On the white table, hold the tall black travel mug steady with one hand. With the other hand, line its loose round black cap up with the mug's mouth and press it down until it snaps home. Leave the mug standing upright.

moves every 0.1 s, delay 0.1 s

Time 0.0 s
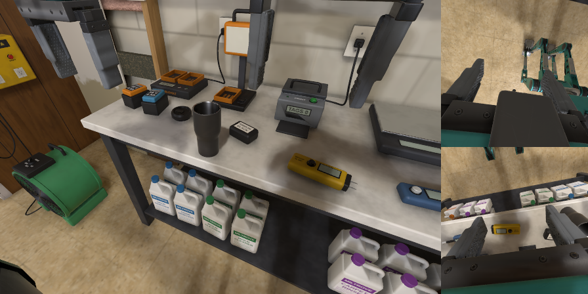C540 R521524300500600500410500543094e578480256 L446530327500600500590500457094e389489282

hold
R499501502500501501500 L499501500501500499500
R497503504500503503500 L497502500503500499500
R494506508499507506500 L492506500507499497500
R492508513499511509500 L487510500510498495500e477536491
R491509515499512509500 L485512502512498495500e478539489
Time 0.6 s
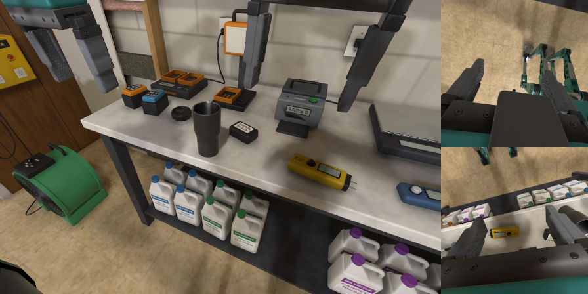C540 R519526303493600500414494550094e579482257 L443532327504600508591500458094e386494281

R492508514499511508500 L487513505511499496500e483533489
R493507512500510508500 L489513507510499496500e486523483
R492508513500510509500 L488516513511498495500e489510473
R491510515499512510500 L487521522514498494500
R490511518499514511500 L489526532515497494500
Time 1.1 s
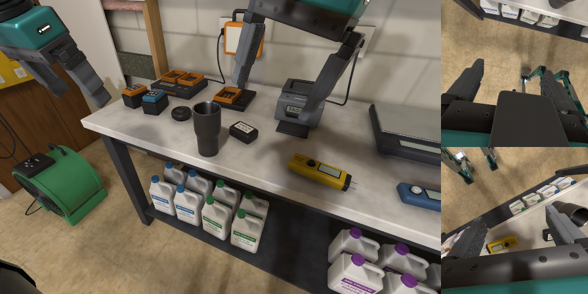C540 R514530311476597502428481567094e580487260 L437540332513595530592500461094e376510272

R489511519499515512500 L494527539513496495500
R489511520499515512500 L499525543510496496500
R490510520499515512500 L503524545508497497500
R489510520499515512500 L506523545505497498500
R490510520499515512500 L508522545502496499500
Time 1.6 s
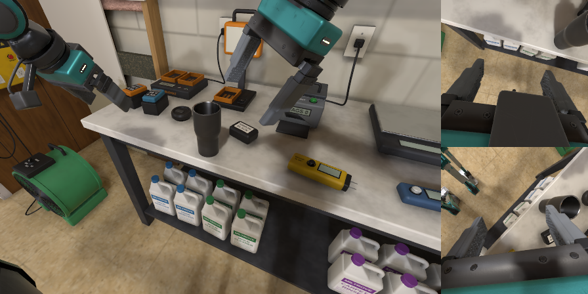C540 R508536322456589509456470585094e583494264 L435554355518585549594500466094e376513271

R490510520500514512500 L509521544500496500500
R490510520500514512500 L511521544499496500500
R490510519499515512500e502508503 L512521544497496500500
R491510520499515512500 L512521544496495501500
R491510520499514512500 L513521542495495502500e538534541
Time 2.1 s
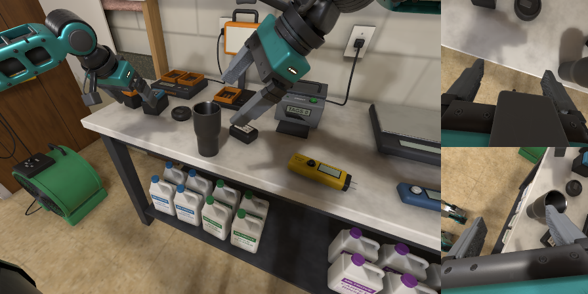C540 R503542333441578523490465593094e585500266 L442566379515586549596499472094e385534296

R491510520499515512500 L515521542495496502500e541524538
R491510520499515512500 L516521542495496502500
R491509520499514512500 L516521541495496502500
R491509520500515511500 L517521540496496501500
R492510521500515511500 L518522540497496501500
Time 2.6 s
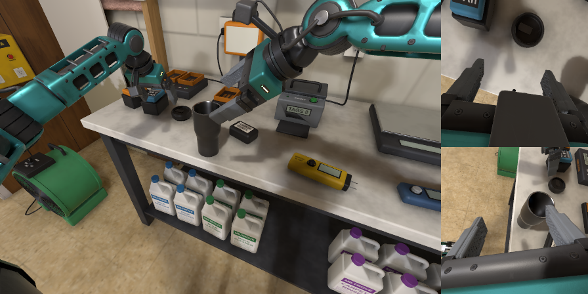C540 R498547345434564539524469592094e584505269 L450576403509590542598500479094e408546316

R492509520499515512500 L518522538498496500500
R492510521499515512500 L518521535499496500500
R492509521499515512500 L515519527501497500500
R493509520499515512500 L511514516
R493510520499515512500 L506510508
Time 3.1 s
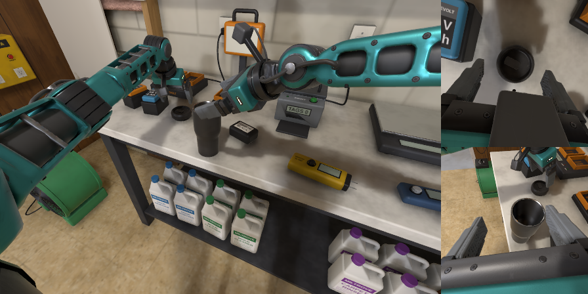C540 R493553356435549558556480580094e577505272 L459585421506591542599501485094e435544327

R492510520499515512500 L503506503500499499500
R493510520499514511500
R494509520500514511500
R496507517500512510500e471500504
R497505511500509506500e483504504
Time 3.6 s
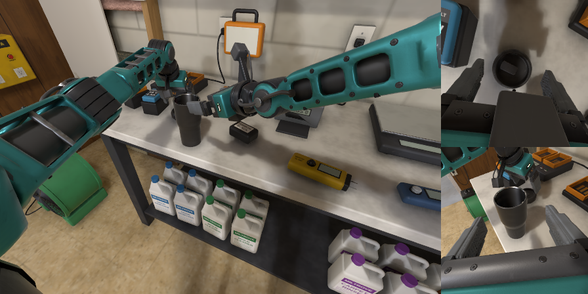C540 R489558367443537574578496562094e559501275 L460587423506591542599500486094e440543328

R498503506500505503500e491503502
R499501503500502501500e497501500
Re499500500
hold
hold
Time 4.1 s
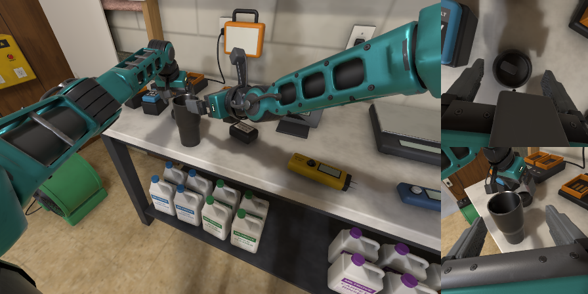C540 R489559370447534577582500557094e555502276 L460588423506591542599500486094e440543328

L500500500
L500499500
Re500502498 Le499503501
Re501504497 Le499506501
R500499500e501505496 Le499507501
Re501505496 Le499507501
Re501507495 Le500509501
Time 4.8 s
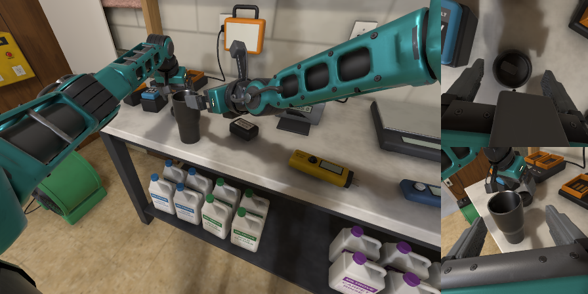C540 R489555370447534577582499557094e555500275 L460583423506591542599500486094e439541328

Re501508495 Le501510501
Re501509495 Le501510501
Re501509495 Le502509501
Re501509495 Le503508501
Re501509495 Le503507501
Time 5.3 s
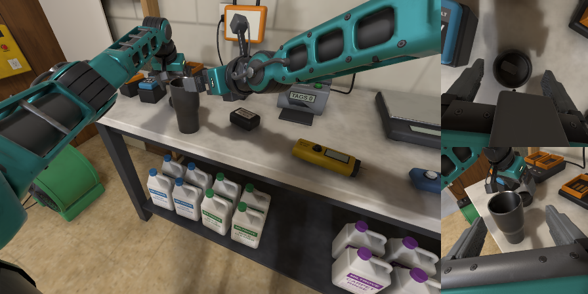C540 R489545370447534577582500557094e555494272 L460573422506591542599500486094e440536329

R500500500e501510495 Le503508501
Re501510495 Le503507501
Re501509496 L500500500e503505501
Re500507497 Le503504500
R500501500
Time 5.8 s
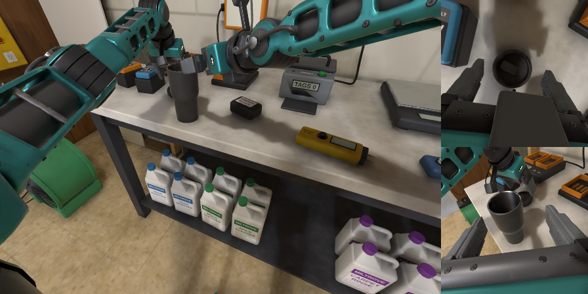C540 R489535370447534577582499557094e556489270 L460563422506591542599500486094e441530329

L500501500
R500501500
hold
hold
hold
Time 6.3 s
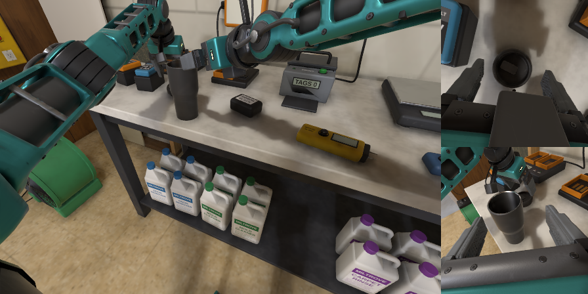C540 R489534370447534577582499557094e555489269 L460562422506591542599500486094e442529329

R495505502501500502500 L500503500500502500500
R489510505504500504500 L500506501500504500500
R482517510508499505500 L500510501500508500500
R476522514510499507500e493542519 L501514500500511500500
R473525518511499509500e496561522 L500519501500510500500
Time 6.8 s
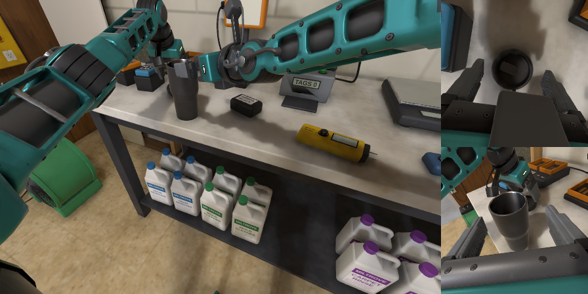C540 R483540373444524579582500558094e553495273 L460565423510591541597500477094e441530329

R476524521511499508500e497575520 L500520501500508500500
R483521520508500506500 L500518500500505501500
R488518517 L500514500
R492511510501500501500e489538501 L500509500e500505500
R497506505e497531500 L500505500
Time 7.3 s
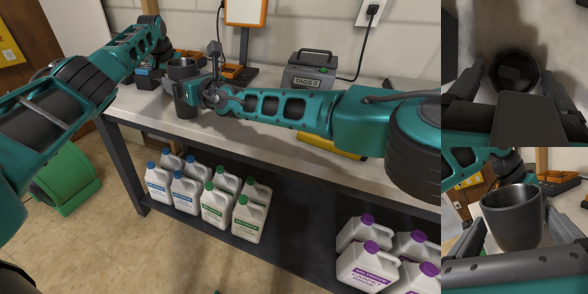C540 R472550383442508581581501558094e548527281 L460574423514591540594501467094e440535329

R501503503e499515499
Re500504499
hold
R500500500500500500460 L500501500500500500460
R500499500500500500460 L500500500500500500460
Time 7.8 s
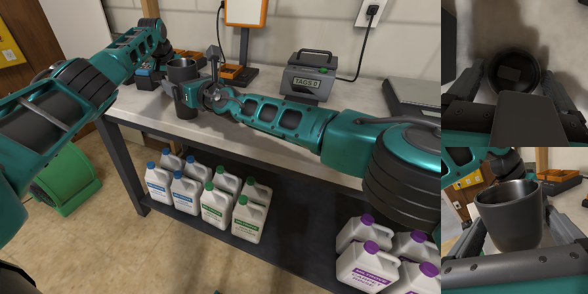C540 R472552384442507581581501558094e547536281 L460575423514591540594501467094e440535329

R500500500500500500460 L500500500500500500460
R500500500500500500460 L500501500500500500460
R500501500500500500490 L500501500500500500490
R500500500500500500490 L500501500500500500490
R500501500500500500490 L500501500500500500490
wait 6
L500498501
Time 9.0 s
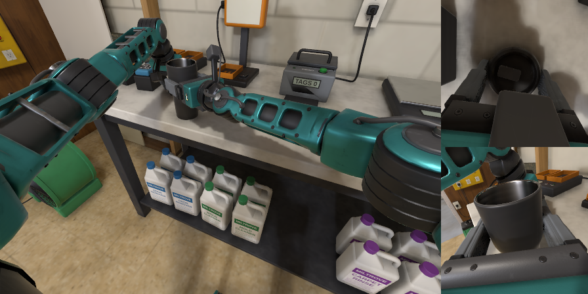C540 R472552384442507581581501558078e547536281 L460575423514591540594501467080e440536329

L500493500
L501481499
L501469497
L502460493501500499500
L504455488502500499500
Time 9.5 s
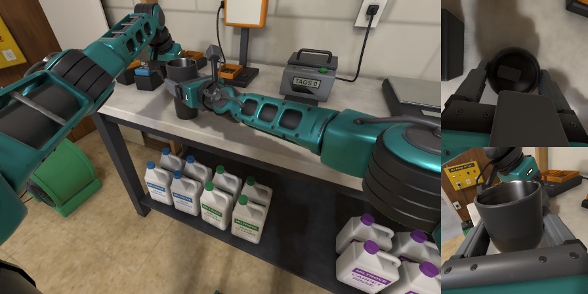C540 R472552384442507581581501558078e547536281 L461565422514590540594500467080e440532329

L506455483503500499500
L508457478503500499500
L509461473503500499500
L511465468503500498500
L512472463502500498500e479501494
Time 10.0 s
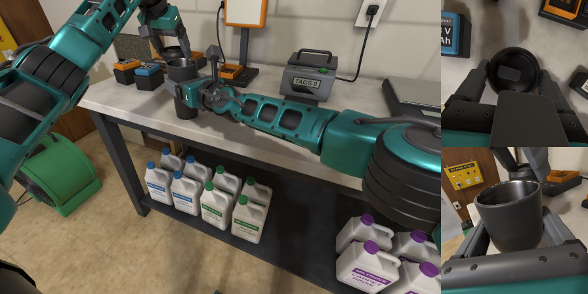C540 R472552384442507581581501558078e547536281 L465541410515587546594501467080e430531328

L514478460502501499500
L515486459502501499500
L514495461501500499500
L510502469
L507504479
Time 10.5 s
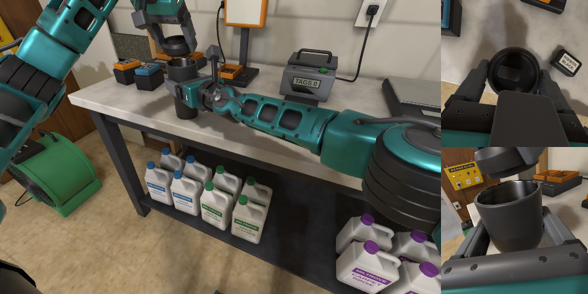C540 R472552384442507581581501558078e547536281 L472532388517585550594501467080e421533325

L505504488
L503503494500500500500
L501502497
hold
hold
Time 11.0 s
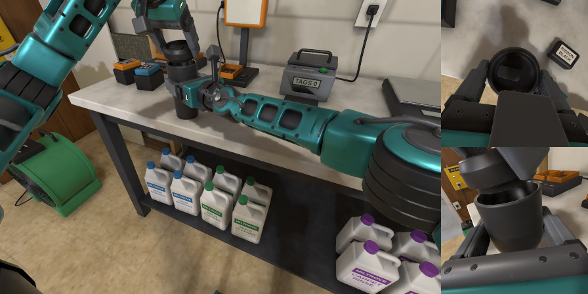C540 R472552384442507581581501558078e547536281 L473533383517585550594501467080e419535324

hold
L501505500
L501508500
L500507499
L499504498
L499502497
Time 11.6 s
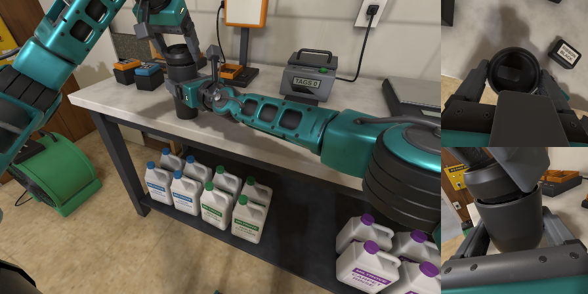C540 R472552384442507581581501558078e547536281 L474536383517585550594500467080e418536323

L499501497
L499501498498500500500
L499502498495500501500
R500501501 L500502499493500503500
L500503500492500503500e507490504
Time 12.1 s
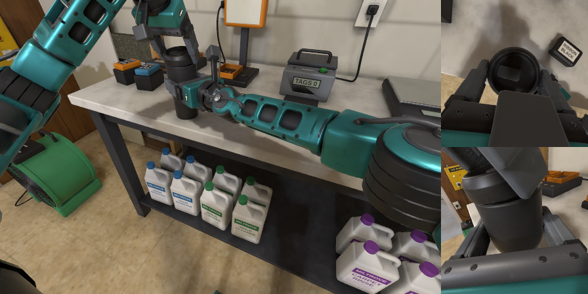C540 R472551384442506581581500559078e547536281 L473537382517586548594500467080e418537323

L500503501494500502500
L500503502e499493500
L500506502e497497499
L500508501499500500500
L500512500
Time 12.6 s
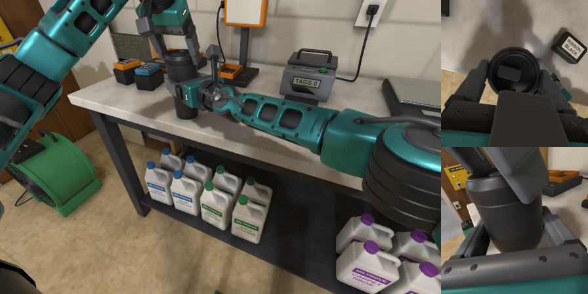C540 R472551384442507581581500558078e547536281 L473538383514590541594500467080e419533324

L500516500
L500518501
L500520501
hold
hold
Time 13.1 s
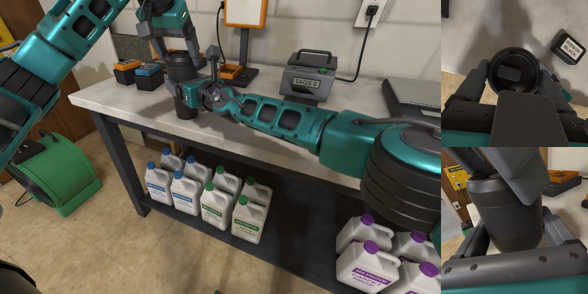C540 R472552384442507581581501558078e547536281 L474538383515589543594500467080e418534324

L499513501
L499507501
L499503500
L499499500e501493501
L499498500
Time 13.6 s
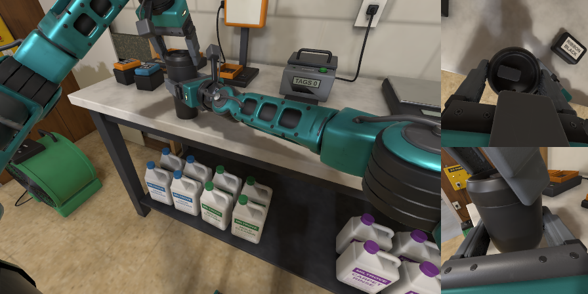C540 R472551384442507581581501558078e547535281 L474538383514590541594500467080e419532324

hold
hold
hold
L500499500
R501501499500500500516 L500500500500501500514
hold
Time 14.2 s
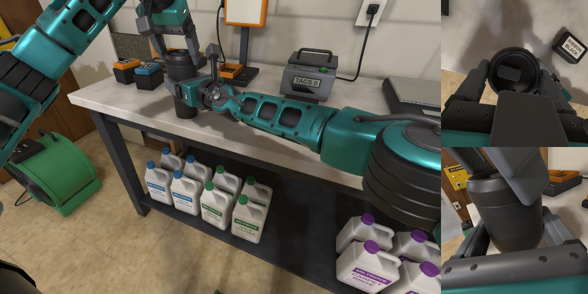C540 R472551384442507581581501558078e547535281 L473538382514590540594500467080e419532324

L500501500
R501500500
hold
hold
R500499500 L500500500
R502498496 L500496500
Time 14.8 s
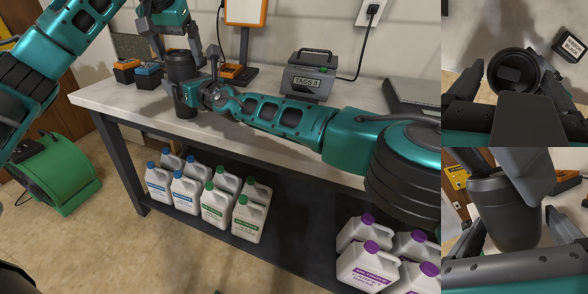C540 R472551384442507581581501558094e547535281 L473538382514590540594500466094e419532324

R506499491 L500490499
R514499483 L500480498
R520498474 L500472496
R524497468 L498468490e494468496
R524497466 L497467484e488463492
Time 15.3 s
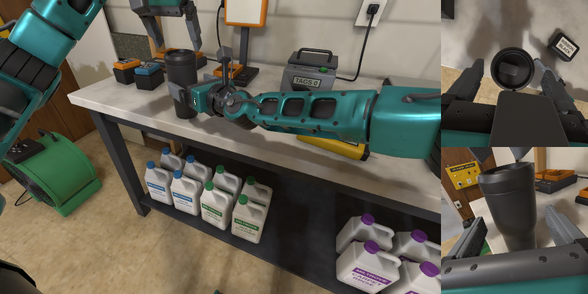C540 R479550374442507581581501558094e558526281 L473528381514591540594500466094e421528325

R523497467 L495470481e490472492
R521498471 L497477481e491479492
R515498480 L496485485e492485493
R508498488 L497491491e496492496
R503500495 L499496497e498496498
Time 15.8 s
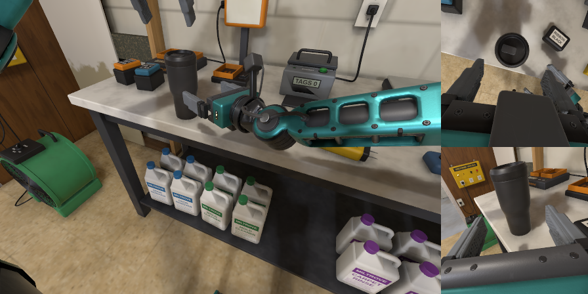C540 R489549360442507581581501558094e575516276 L471515372514590540594500466094e415513321

L500499499
R500500500
hold
hold
hold
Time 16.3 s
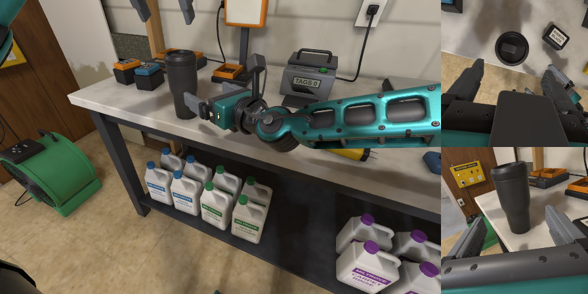C540 R490549359442507581581501558094e577516275 L471515371514590540594500466094e415512320

hold
hold
hold
hold
hold
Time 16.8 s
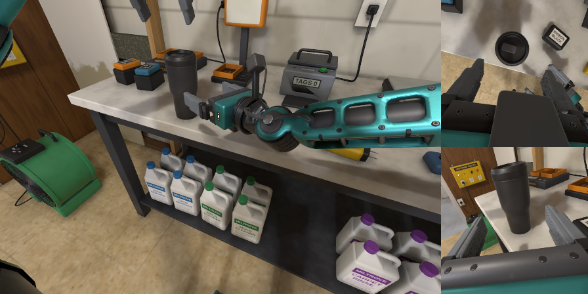C540 R490549359442507581581501558094e577516275 L471515371514590540594500466094e415512320

done
